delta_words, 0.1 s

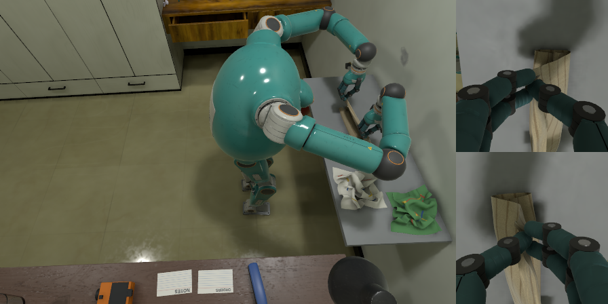R 540 910 644, -1 100 0, -99 -1 -11, 0, tips 0 -9 145, 12 1 146, -12 0 147. L 505 899 850, 0 100 -2, 99 0 11, 0, tips 0 4 145, 12 -5 146, -12 -6 147. Base. Camera 1840, -4 85 53, 100 5 0

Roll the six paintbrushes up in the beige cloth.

R left 9 down 9 near 1t500521488i500484491m500483491 L left 10 down 10 tipaway 0t500483491i500512494m500513494
